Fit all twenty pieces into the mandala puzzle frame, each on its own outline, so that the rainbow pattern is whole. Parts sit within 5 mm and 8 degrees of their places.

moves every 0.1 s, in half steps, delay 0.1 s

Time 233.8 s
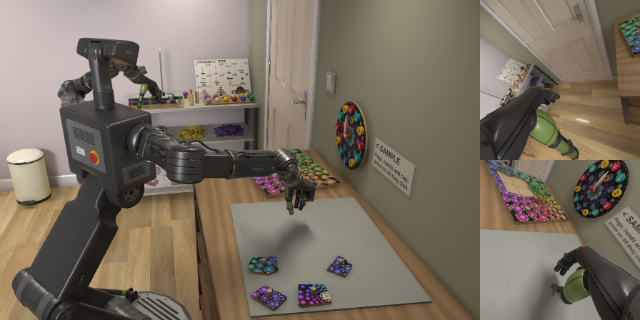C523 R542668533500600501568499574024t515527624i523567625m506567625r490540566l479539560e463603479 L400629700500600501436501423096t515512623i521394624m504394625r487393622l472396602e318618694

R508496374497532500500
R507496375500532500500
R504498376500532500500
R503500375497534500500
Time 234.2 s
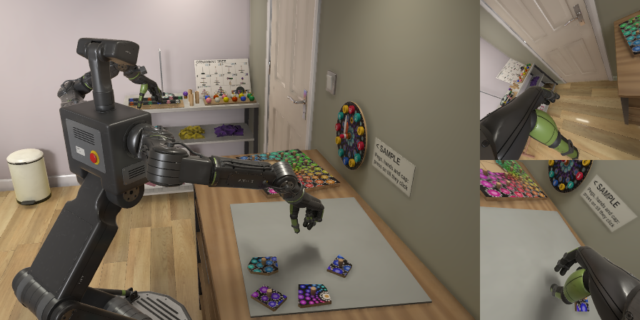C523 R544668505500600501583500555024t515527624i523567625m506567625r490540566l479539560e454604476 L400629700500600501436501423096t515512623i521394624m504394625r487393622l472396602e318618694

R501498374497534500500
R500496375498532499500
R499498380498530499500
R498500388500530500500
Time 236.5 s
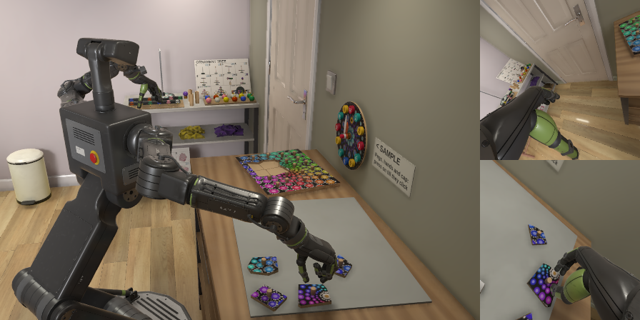C523 R544671460500600500598500518024t515527624i523567625m506567625r490540566l479539560e450609474 L400629700500600501436501423096t515512623i521394624m504394625r487393622l472396602e318618694

hold
R499508504
R498522506
R498534506
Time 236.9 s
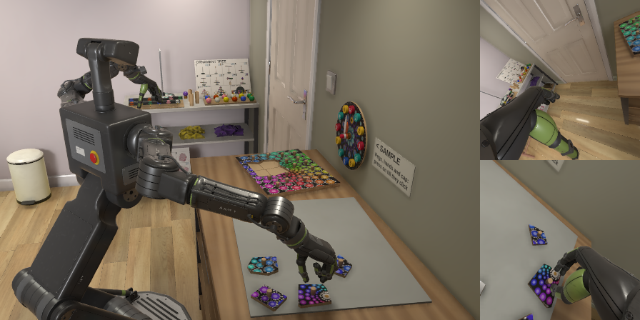C523 R544672460500600500598500518024t515527624i523567625m506567625r490540566l479539560e450610473 L400629700500600501436501423096t515512623i521394624m504394625r487393622l472396602e318618694

R499538504e507508500
R500532503e507510500
R500520503
R500508503
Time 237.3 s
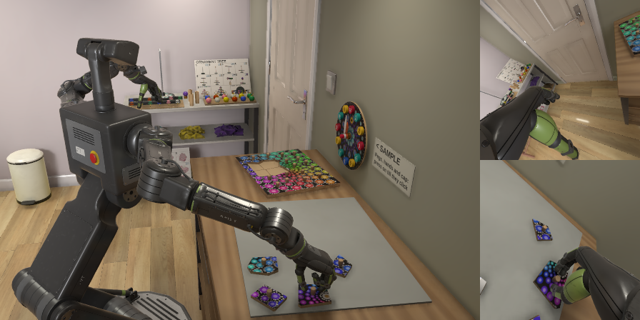C523 R544679461500600500598500518024t515527624i523567625m506567625r490540566l479539560e451612473 L400629700500600501436501423096t515512623i521394624m504394625r487393622l472396602e318618694

hold
hold
hold
Rt500510500i500490500m500490500
Rt500504499i500499500m500498499l500500499
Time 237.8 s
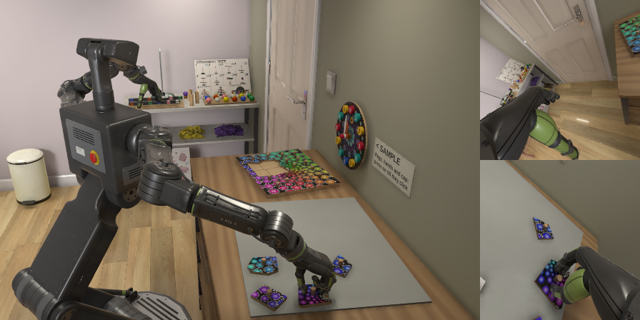C523 R544681461500600500598500518020t515529625i523565625m506564625r490540566l479539560e451613473 L400629700500600501436501423096t515512623i521394624m504394625r487393622l472396602e318618694

Rt500504500i500497500m500496500l501500500
Rt500504500i500495500m500496500l501500500
Rt500503500i500495500m500496500l500500501
Rt500504500i500495500m500496500
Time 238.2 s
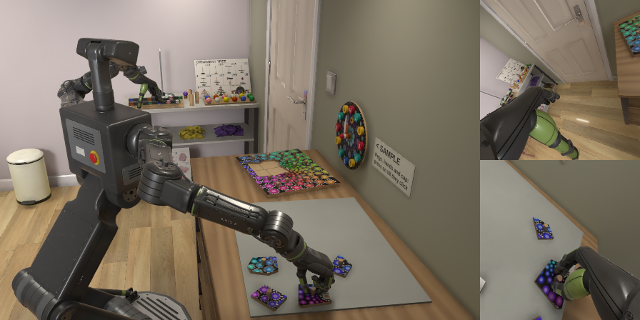C523 R544681461500600500598500518009t515534625i523558626m506559625r490540566l479539560e451613473 L400629700500600501436501423096t515512623i521394624m504394625r487393622l472396602e318618694

Rt500504499i500499499m500498499l500500499
Rr500501498l500500497
R499492502t500505499i500499500m500496499r500500497
R499480502r500500497l500500497
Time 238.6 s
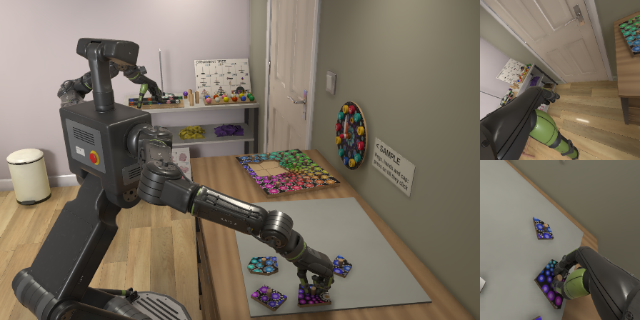C523 R544680461500600500598500518007t515536624i524557625m507559626r490540564l479539557e451613473 L400629700500600501436501423096t515512623i521394624m504394625r487393622l472396602e318618694

R501466508i500498500r500500497l500501498
R506454519
R514452539499498502500
R521460564499496502500
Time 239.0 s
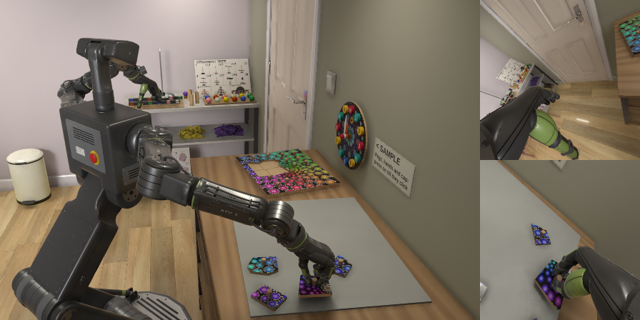C523 R545673463500600500598500518007t515536625i524556625m507558626r490540561l478540555e450610474 L400629700500600501436501423096t515512623i521394624m504394625r487393622l472396602e318618694

R531472591500494500500
R535482613500492500500
R538490627500492500500e543458523
R534494632500492500500e548460526
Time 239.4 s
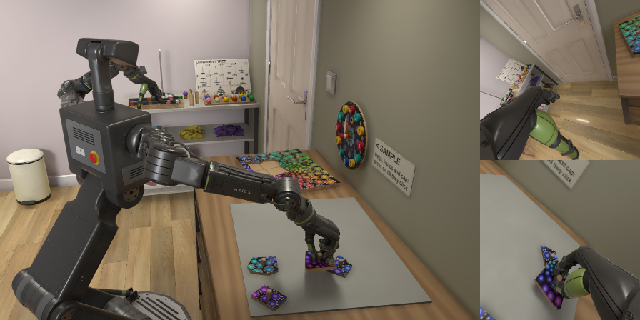C523 R552668484500600500597500523006t515536625i524556625m507558626r490540561l478540555e455602476 L400629700500600501436501423096t515512623i521394624m504394625r487393622l472396602e318618694

R530498631500490500500e549468527
R527498629501490498500e552474530
R521498630501492498500
R517496629500492500500
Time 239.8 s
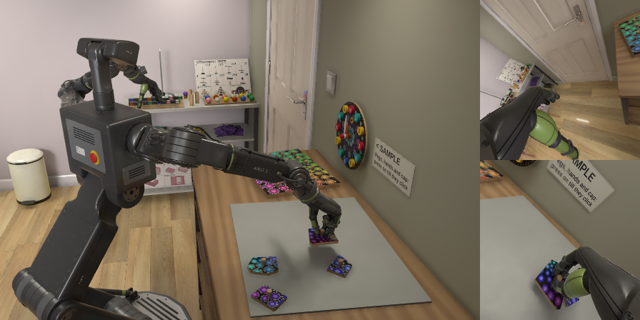C523 R558668515500600499595500530006t515536625i524556625m507558626r490540561l478540555e468593484 L400629700500600501436501423096t515512623i521394624m504394625r487393622l472396602e318618694

R514496630500492500500
R510498627503492500500
R503500627503492500500
R499498626500492500500
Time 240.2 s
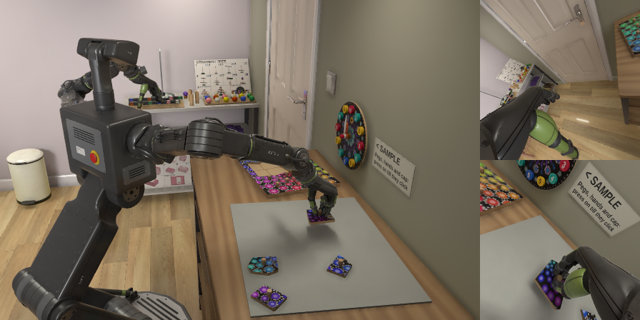C523 R560668539499600500594500535006t515536625i524556625m507558626r490540561l478540555e477592490 L400629700500600501436501423096t515512623i521394624m504394625r487393622l472396602e318618694

R496498627500492500500
R490498628501492498500i500501500m499496498r500501500
R487498626501492498500
R484498626500490500500i500499500
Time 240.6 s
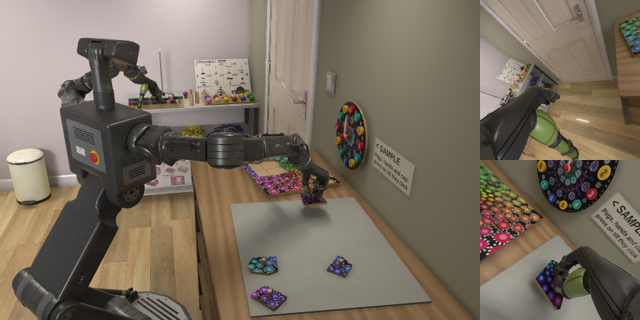C523 R559668566500600500591500541007t515536625i524557625m506558626r490541561l478540555e489602496 L400629700500600501436501423096t515512623i521394624m504394625r487393622l472396602e318618694

R480498625500490500500
R474498626500492500500e554638582
R469498627500492500500e548614602
R466496628500490500500
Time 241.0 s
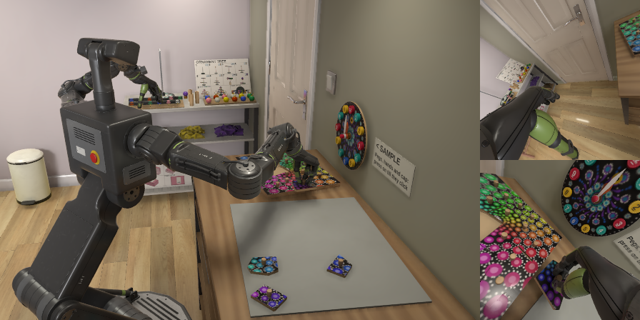C523 R554668593500600500589500546006t516536625i524556625m506558626r490541561l478540555e501629509 L401629700500600501436501423096t515512623i521394624m504394625r487393622l472396602e318618694

R462498627501490498500
R456498625501492498500
R452500623500492500500t499503498
R453498616500492500500
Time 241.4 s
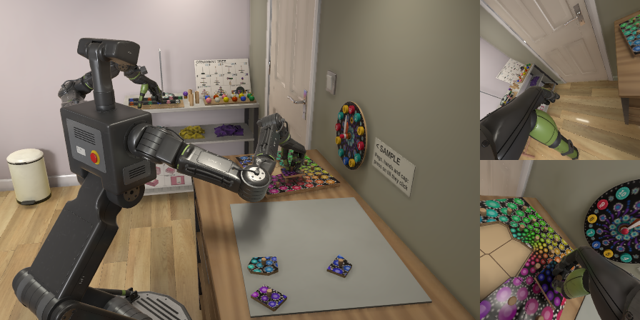C523 R546668620500600500585500552006t516536625i524556625m506558626r490541561l478540555e508644534 L400629701500600501436501423096t515512623i521394624m504394625r487393622l472396602e318618694

R456502601500492500500
R462506581501494498500t499505499
R471512558501496498500i499499499m500496498r499500499l500500499
R482518536t499506499r499501498
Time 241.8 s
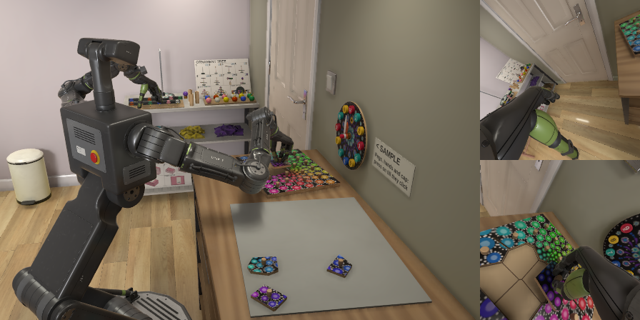C523 R537670642500600500583500556006t515536624i524556625m506558626r490541561l478540555e508649557 L400629701500600501436501423096t515512623i521394624m504394625r487393622l472396602e318618694

R490522517502498501500
R494524505t498505499l501500499
R498518499t498504499i501500500
R500508497r500500501l501500500
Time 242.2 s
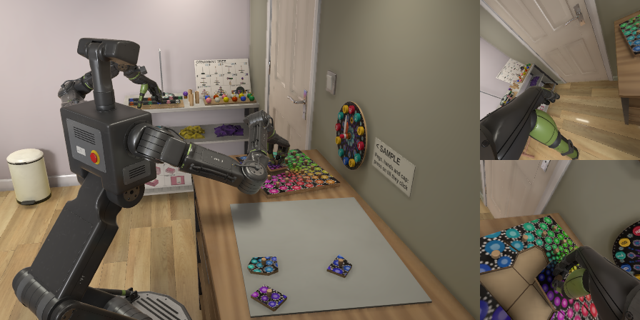C523 R535675645499600500582500557006t515536625i523556625m506558626r490542559l479540554e507652558 L400629701500600501436501423096t515512623i521394624m504394625r487393622l472396602e318618694

hold
hold
hold
R500498497
R499498494
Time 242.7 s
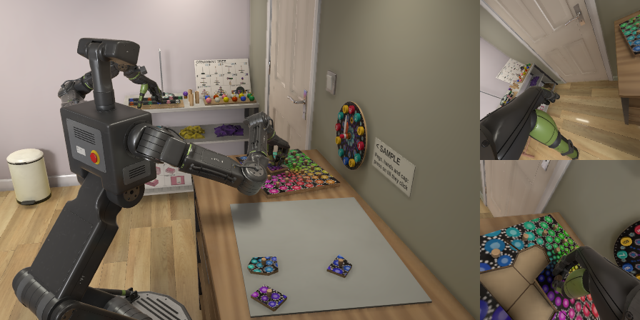C523 R536675645499600500582500557006t515536625i524556625m506558626r490542560l479540554e507652558 L400629701500600500436501423096t515512623i521394624m504394625r487393622l472396602e318618694

hold
hold
R500498497i499500500
hold
Rt499505498
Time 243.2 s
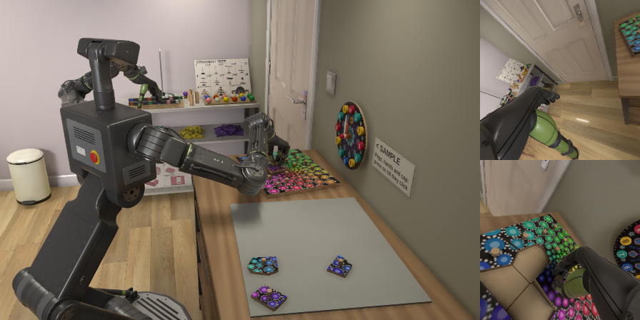C523 R536675644499600500582500557006t515536625i523556625m506558626r490542560l479540554e507652557 L400629701500600500436501423096t515512623i521394624m504394625r487393622l472396602e318618694

Rr500500499
Ri500499500
hold
hold
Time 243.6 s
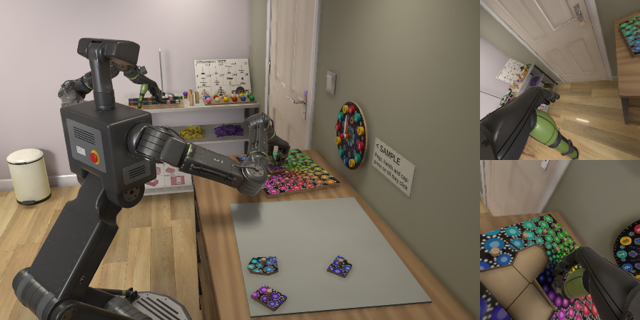C523 R536675644499600500582500557006t515536624i523556625m506558626r490542560l479540554e507652557 L400629701500600501436501423096t515512623i521394624m504394625r487393622l472396602e318618694

R498498499500490500500
R498498499500482500500
R500504497500486500500
R500508497
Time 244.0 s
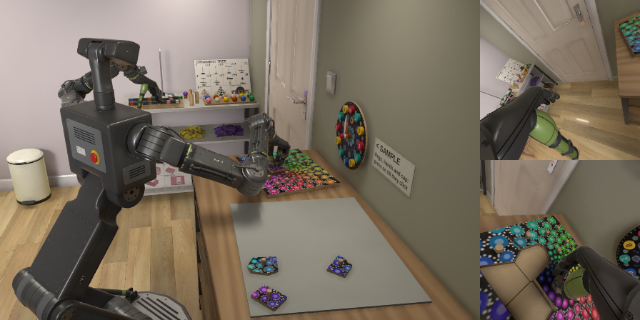C523 R536676644500600500577500564006t515536624i523555625m506558626r490542560l479540554e507652556 L400629701500600501436501423096t515512623i521394624m504394625r487393622l472396602e318618694

R498510499e501498496
R501510498
R504506498
R505504496
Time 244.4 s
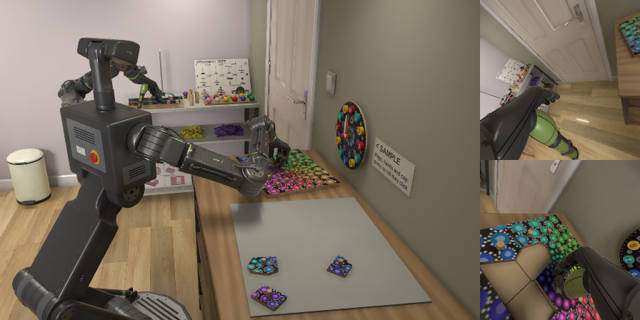C523 R536678644499600500577500564006t515536624i523555625m506558626r490542560l479540554e507651555 L400629701500600500436501423096t515512623i521394624m504394625r487393622l472396602e318618694

R505500496
R503500495
hold
R500500497
